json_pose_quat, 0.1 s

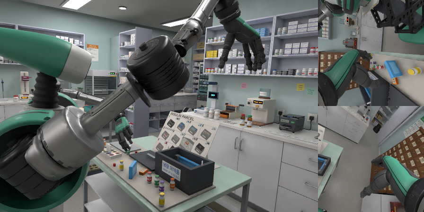R 569 -135 556, -1 0 -100, 100 0 -1, 96, tips 15 -12 123, 21 106 124, 4 106 125, -13 107 122, -28 104 102. L 358 334 171, 49 -24 -84, 43 90 0, 79, tips 15 -1 124, 24 -95 125, 6 -95 125, -10 -41 66, -22 -39 59. Base. Camera 96 -665 523, 38 91 -15, 93 -38 4
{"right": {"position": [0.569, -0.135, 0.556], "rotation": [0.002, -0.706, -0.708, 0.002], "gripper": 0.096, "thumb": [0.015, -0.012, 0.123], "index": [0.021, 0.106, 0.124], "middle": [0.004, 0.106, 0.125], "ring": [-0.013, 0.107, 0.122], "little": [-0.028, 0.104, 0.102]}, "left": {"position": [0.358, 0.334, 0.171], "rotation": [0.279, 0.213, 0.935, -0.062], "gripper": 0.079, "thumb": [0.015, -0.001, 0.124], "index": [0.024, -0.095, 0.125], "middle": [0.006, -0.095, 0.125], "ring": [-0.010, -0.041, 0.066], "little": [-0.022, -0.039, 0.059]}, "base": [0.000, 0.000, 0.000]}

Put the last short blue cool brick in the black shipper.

{"right": {"position": [0.568, -0.135, 0.556]}, "left": {"position": [0.361, 0.333, 0.164], "rotation": [0.237, 0.098, 0.966, -0.026], "gripper": 0.057, "thumb": [0.015, -0.015, 0.124], "index": [0.024, -0.083, 0.125], "middle": [0.006, -0.083, 0.125], "little": [-0.021, -0.039, 0.059]}}
